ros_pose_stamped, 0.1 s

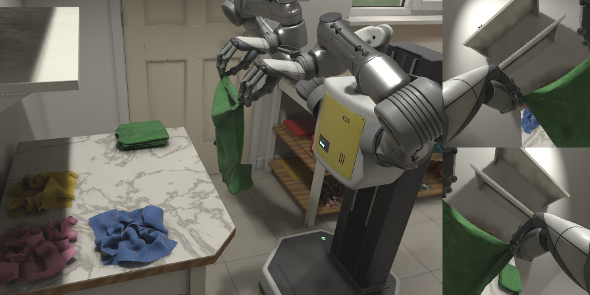R 470 -114 1099, 57 -4 -82, 82 -5 58, 0, tips 18 48 132, 25 63 135, 6 61 134, -11 58 131. L 486 93 1101, 57 -4 -82, -82 5 -57, 0, tips 18 -48 133, 25 -61 136, 6 -56 133, -11 -54 131. Base. Camera 843 914 1457, -30 -82 -49, -95 31 5
right_pose: {position: {x: 0.4699, y: -0.1138, z: 1.0994}, orientation: {x: 0.695, y: 0.652, z: 0.205, w: 0.222}}
right_gripper: {position: 0.0000}
right_thumb: {thumb_x: 0.0184, thumb_y: 0.0483, thumb_z: 0.1320}
right_index: {index_x: 0.0253, index_y: 0.0630, index_z: 0.1350}
right_middle: {middle_x: 0.0059, middle_y: 0.0611, middle_z: 0.1342}
right_ring: {ring_x: -0.0111, ring_y: 0.0578, ring_z: 0.1313}
left_pose: {position: {x: 0.4863, y: 0.0929, z: 1.1008}, orientation: {x: -0.653, y: 0.695, z: -0.219, w: 0.206}}
left_gripper: {position: 0.0000}
left_thumb: {thumb_x: 0.0182, thumb_y: -0.0478, thumb_z: 0.1327}
left_index: {index_x: 0.0247, index_y: -0.0611, index_z: 0.1357}
left_middle: {middle_x: 0.0061, middle_y: -0.0556, middle_z: 0.1330}
left_ring: {ring_x: -0.0112, ring_y: -0.0544, ring_z: 0.1311}
base: {forward: 0.0000, left: 0.0000, turn_left: 0.000}

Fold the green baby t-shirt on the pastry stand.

right_pose: {position: {x: 0.4686, y: -0.1136, z: 1.0747}, orientation: {x: 0.695, y: 0.653, z: 0.204, w: 0.221}}
right_thumb: {thumb_x: 0.0193, thumb_y: 0.0602, thumb_z: 0.1270}
right_index: {index_x: 0.0234, index_y: 0.0521, index_z: 0.1309}
right_middle: {middle_x: 0.0059, middle_y: 0.0580, middle_z: 0.1329}
left_pose: {position: {x: 0.4854, y: 0.0922, z: 1.0761}, orientation: {x: -0.653, y: 0.695, z: -0.218, w: 0.206}}
left_thumb: {thumb_x: 0.0192, thumb_y: -0.0614, thumb_z: 0.1274}
left_index: {index_x: 0.0226, index_y: -0.0488, index_z: 0.1305}
left_middle: {middle_x: 0.0060, middle_y: -0.0543, middle_z: 0.1323}
